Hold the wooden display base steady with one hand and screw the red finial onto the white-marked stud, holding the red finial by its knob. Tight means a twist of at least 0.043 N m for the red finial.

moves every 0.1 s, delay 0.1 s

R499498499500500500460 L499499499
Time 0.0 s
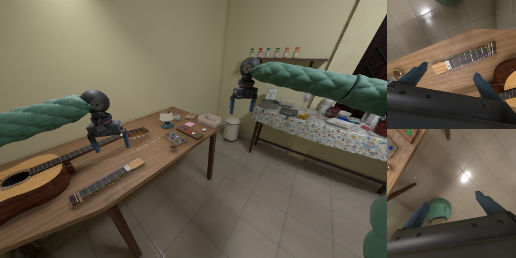C530 R565570413500600500597500526110e660534331 L411594363500600500404500474110e323556275

R491501503500502500460
R479506510500505500460
R464513518500509500460
R453518525500512500460 L499499499
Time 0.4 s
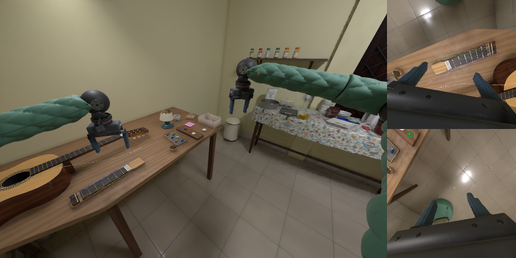C530 R560572416500600500598500522061e658534334 L411594363500600500404500474110e322557275

R448520529500514500468e454494541
R446521529500515500500e450494541
R446520528501514500500e449498539
R446522528501514500500e447503538
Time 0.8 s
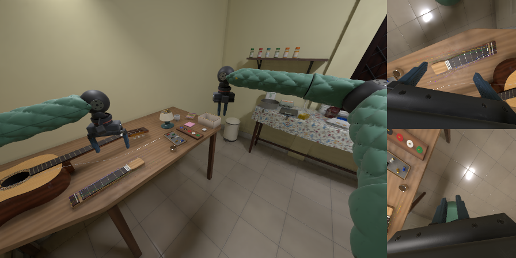C530 R539581427500600499600500502021e642531348 L411594363500600500404500474110e323557274

R448521529501514501500e445504536
R448522529500514501500e443505534
R446522529500515501500 L501499499
R447523528501515500500
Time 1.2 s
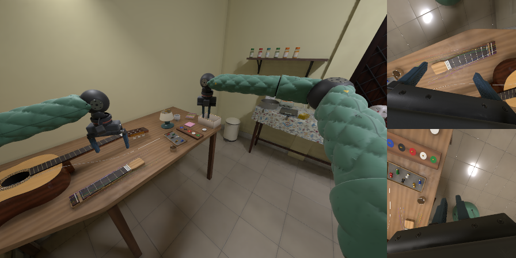C530 R518590439499600498598500482021e622531361 L411594363500600500404500474110e323556274

R447523529501514500500
R448523529501514500500 L500498499
R448523529501514500500
R449524529501514500500e430518519
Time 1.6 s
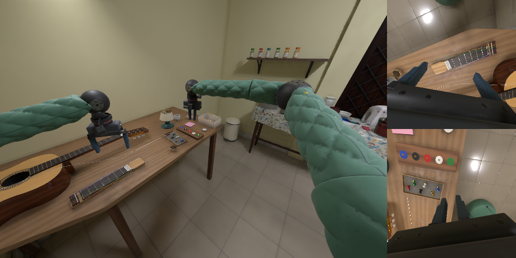C530 R496601451500600498593500462021e599535371 L411595363500600500404500474110e323556274

R450524528501514501500e427519517
R449525529501515501500
R450526529501515500500
R450527528500514500500 L501498499
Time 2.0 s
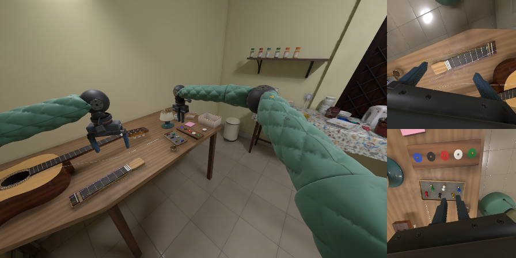C530 R475611463499600498583500444021e573541377 L412594362500600500404500474110e323556274

R454527526501513501500
R459527524501512501500
R466526520501511500500
R478522511
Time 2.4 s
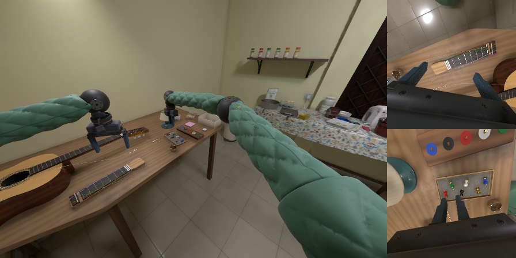C530 R456623474499600497572499430021e543552377 L412594362500600500404500474110e324556274

R491514504501503500500
R501505501
L503498499
hold
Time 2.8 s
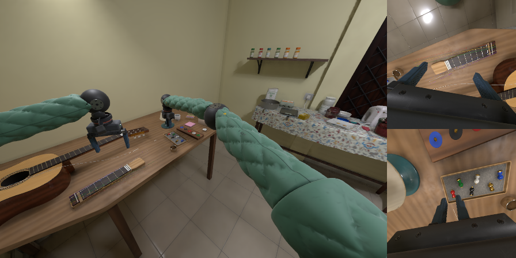C530 R452629476499600498569499427021e529559375 L412594362500600500404500474110e324556274

R501499498
hold
L501498499
R503497497 L501498499
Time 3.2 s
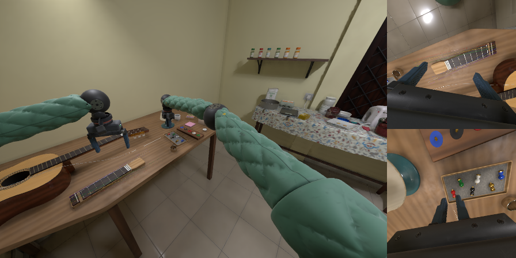C530 R451629476499600498569499427021e528559375 L412594362500600500404500474110e324556274

hold
hold
hold
hold
R501510495500498500500
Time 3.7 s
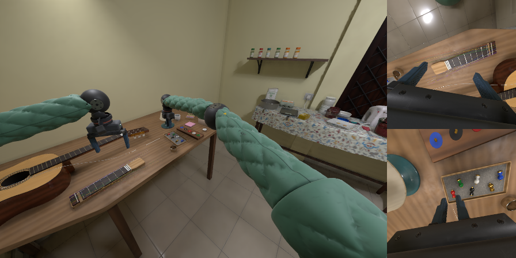C530 R452629476499600498568500427021e529559375 L412594362500600500404500474110e324556274

R500522493501497500500
R500530492500497500500
R500527493500497500500
R500523494
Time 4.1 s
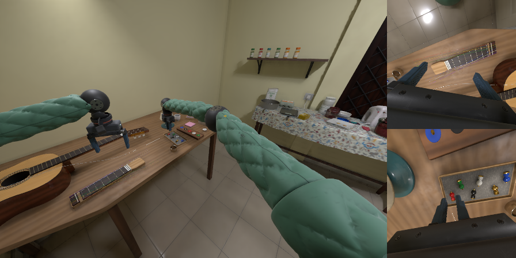C530 R451635475499600499570500429021e529562375 L412594362500600500404500474110e324556274

R502518496
R502511497
R502506497
R502502497
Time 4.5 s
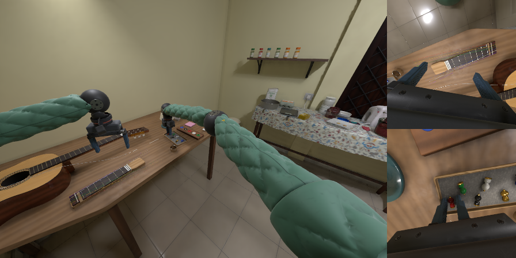C530 R451645474499600498572499431021e529567375 L412594362500600500404500474110e324556274

hold
hold
R502499498
R502500498
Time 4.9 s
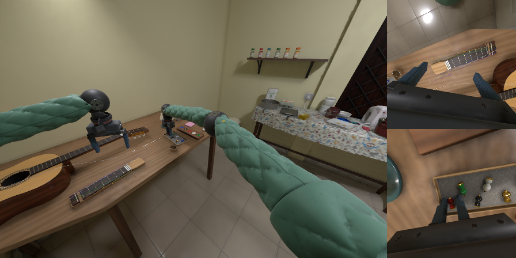C530 R451646474499600498572500431022e529567375 L412594362500600500404500474110e324556274

hold
hold
R502500498500500500488
hold
hold
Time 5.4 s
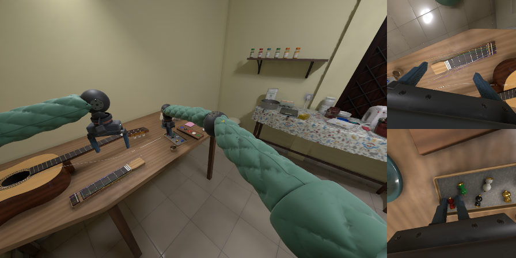C530 R451646474499600498572500431021e528568375 L412594362500600500404500474110e324556274

hold
hold
R503500497500500500494
R501495495500501500500
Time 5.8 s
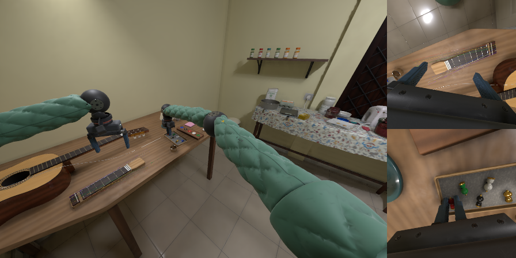C530 R451646474499600498572500431014e528568375 L412594362500600500404500474110e324556274

R499484491500502500500
R493477480500506500500
R488478466500513500500
R484490456500519501500
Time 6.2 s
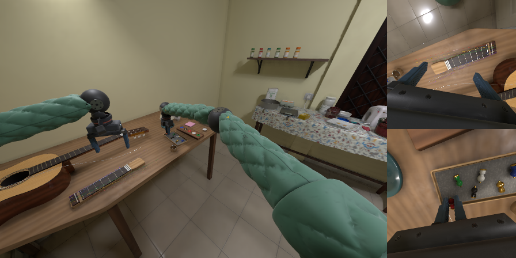C530 R449641469499600499568500426013e533563376 L412594362500600500404500474110e324556274

R483506454500521501500e508497502
R486516463499517500500
R492517479
R498513492
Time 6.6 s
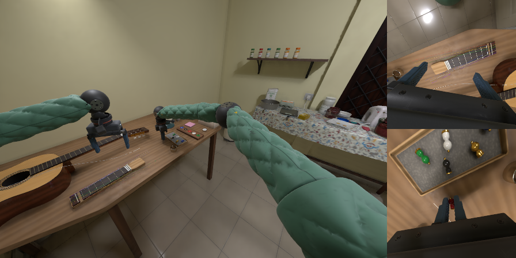C530 R442644453499600499547500412013e542558378 L412594362500600500404500474110e324556274

R501508497500500501500
R501503498
R501500499
hold
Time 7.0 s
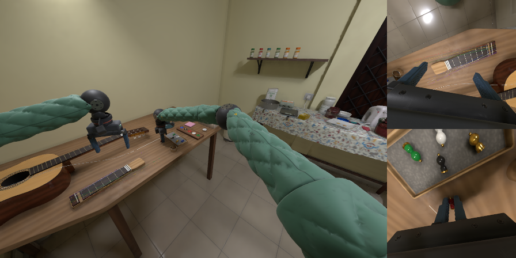C530 R442647452498600499547500412013e542560378 L412594362500600500404500474110e324556274

hold
hold
R501499499500500500510
R501498499499500501508
R500497499496500509500
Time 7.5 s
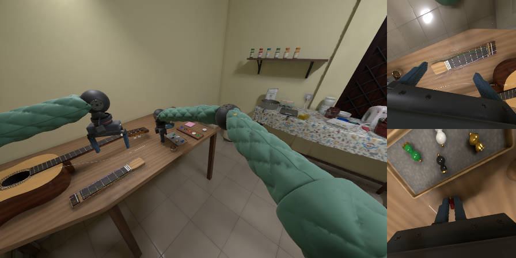C530 R442647452498600499547500412013e542560378 L412595362500600500404500474110e324556274

R500496499492500517500
R502496499489500522500
R501496498488500523500
R500496498488500523500
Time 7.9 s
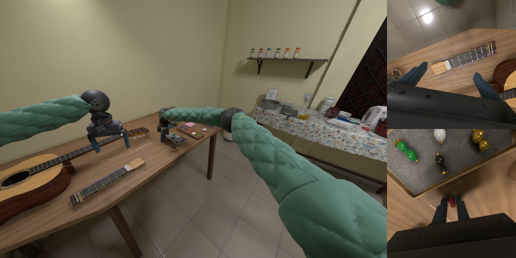C530 R442646452484598491547500412021e550566378 L412595362500600500404500474110e324556274

R499496498488500523500
R500497499488500523500
R501498499489501522500
R501499499493501515500
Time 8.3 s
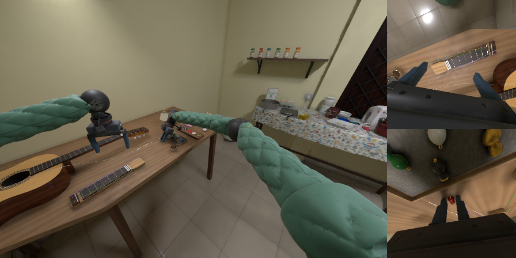C530 R441645452451583473547500412021e558579378 L412594362500600500404500474110e324556274

R501500499
R500500499
hold
hold
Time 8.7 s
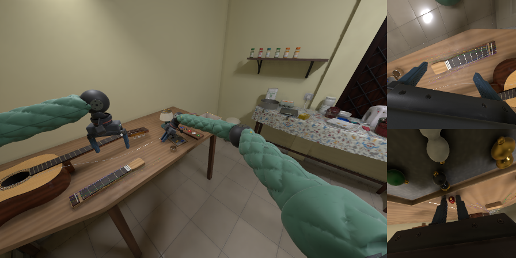C530 R441646452440574469546500411021e560585377 L412594362500600500404500474110e323556274

hold
R501500498500500500488 L502498500500500500490
hold
L501498499
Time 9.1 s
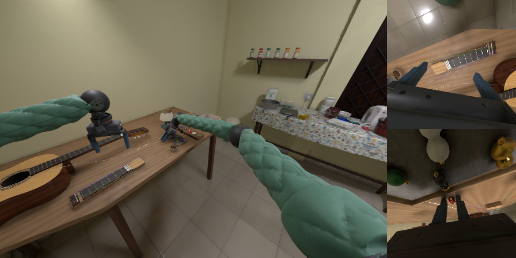C530 R441646452440574469546500411021e560585377 L412594362500600500404500474109e324556274

R501500499
hold
hold
R504493500501499499495 L507503504500505501500
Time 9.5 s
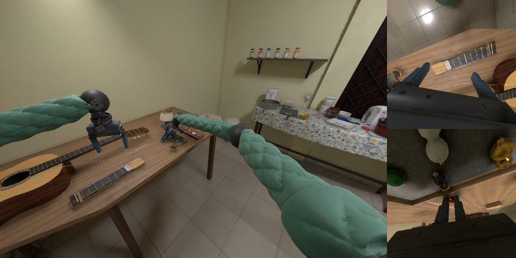C530 R441646452440574469546500411014e560585377 L412594362500600500404500474100e324556274

R511482503503499498500 L518509511500515502500
R523473508510499492500 L531517520499527504500
R539472514521498483500 L542522526499536506500
R548474517528496475500e517444505 L547525531500540508500e538508556
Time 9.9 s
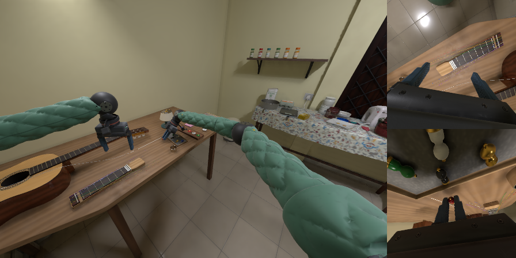C530 R445641453444578473547503412014e565580377 L418598367498600499400498494100e328558282

R553479519530494471500 L548525532501542509500e541505553
R555484520530494468500 L548525534502543511500e544504552
R556488522529494467500 L548525535503542512500e547503550
R557492522527494466500 L548525536503541515500e550500548
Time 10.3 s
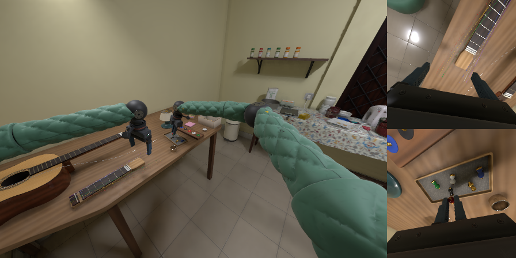C530 R465632461478597507558518420014e574555378 L436609380486599504414486550100e343559303

R556494521525494465500e489483500 L548523536503541517500e554497546
R555500520523495464500e478481500 L548522536504539520500e558495543
R555505520522496462500e470486501 L547520538504538522500e560492540
R545506517518496467500e474503503 L547519539505537525500e566489540
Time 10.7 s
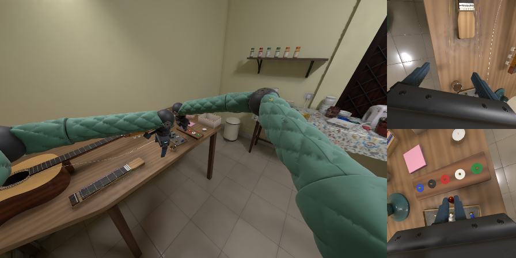C530 R487631470521589541572514432014e574541377 L455619395470593520460469586100e363557321

R527511509510498480500e485524504 L545518539505534527500e569489538
R513509504504500491500 L546516541505531530500e575487534
L546515542505529532500
L545512543506525533500
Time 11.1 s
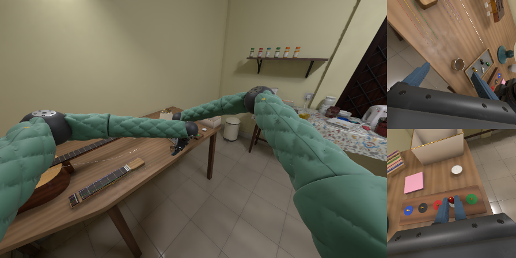C530 R500635476545570556577502436014e570542377 L474628412453577543518461590100e390550336

R498498498501500500500 L542510543506521533500
R498498498 L541508546505517532500e588505516
L540506548505513530500e588514511
L539503550503509525500e573540507
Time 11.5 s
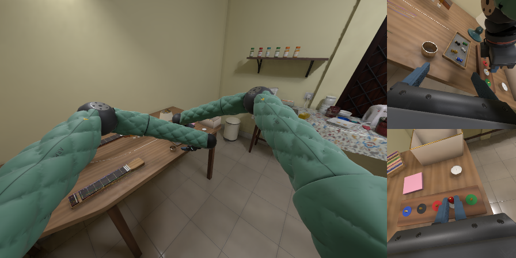C530 R500635475545569556577502436014e569542377 L491634431440548564560475576100e424548345

Re492510502 L537502551500505520500e559560502
L528501550496501511500e552565499
R498498498 L523498549493498503500e554553494
L516496542491495497500e557538490
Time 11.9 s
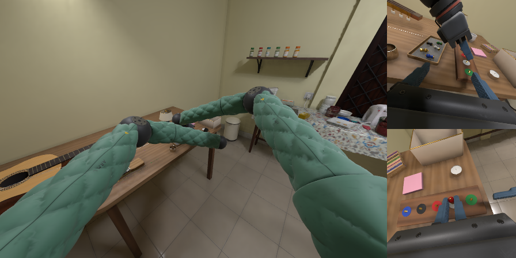C530 R500635475545569556577502436014e568542377 L506636452434531568571496571100e449564346

R499497498 L511496528492496495500
R500497499 L505496515495497495500
L499498505498499496500
hold
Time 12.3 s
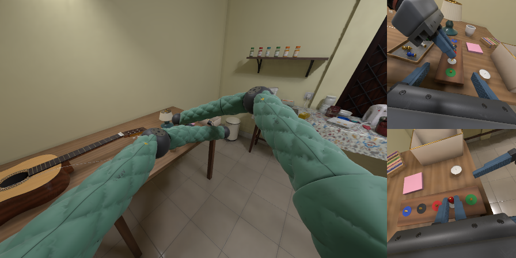C530 R499635475545569556577502436014e568541377 L511635465431541560566501575100e465573344

L498498499
hold
hold
hold
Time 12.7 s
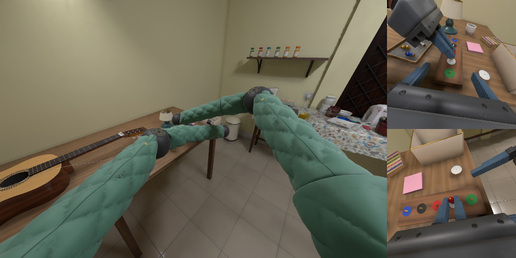C530 R500635475545569556577502436014e568542377 L511635465432542560566500575100e465573344

R499497498
R499496497
hold
hold
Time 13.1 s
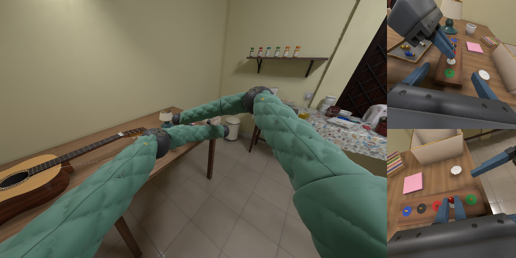C530 R500635475545569556577502436014e568541377 L511635465432542560566500575100e465573344

hold
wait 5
L499505499
L499512499
R499498499 L499517498
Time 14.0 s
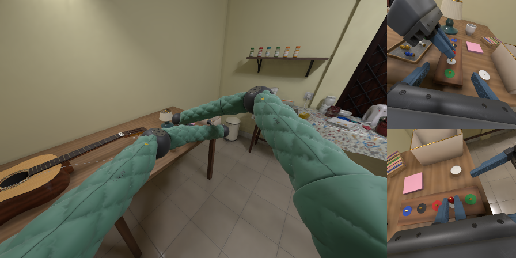C530 R500635475545569556577502436014e568541377 L511636466432542560566500575100e465573344

L499516497
L499511498
L499506498
L499502498
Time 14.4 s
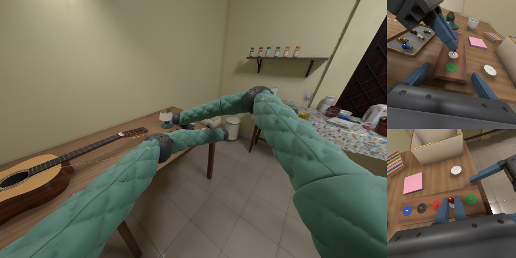C530 R500635475545569556577502436014e568541377 L511643466432542560566500575100e467578343

hold
L499498498
hold
L499498498500499500476
hold
